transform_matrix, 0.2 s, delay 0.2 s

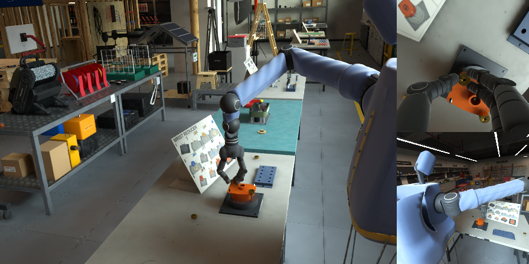R 641 -325 102, 0 0 -100, -90 -44 0, 14, tips 0 -19 176, 15 16 177, -15 19 178. Base. Camera 282 1134 871, 31 -89 -33, -95 -31 -5
matrix: 0.438 -0.899 0.000 0.641 -0.899 -0.438 -0.003 -0.325 0.002 0.001 -1.000 0.102; gripper: 0.014; thumb: 0.000 -0.019 0.176; index: 0.015 0.016 0.177; middle: -0.015 0.019 0.178
base: 0.000 0.000 0.000

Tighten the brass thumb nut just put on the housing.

matrix: -0.298 -0.955 0.001 0.641 -0.955 0.298 -0.003 -0.326 0.003 -0.002 -1.000 0.103; gripper: 0.000; thumb: 0.000 -0.012 0.173; index: 0.015 0.012 0.176; middle: -0.015 0.011 0.176
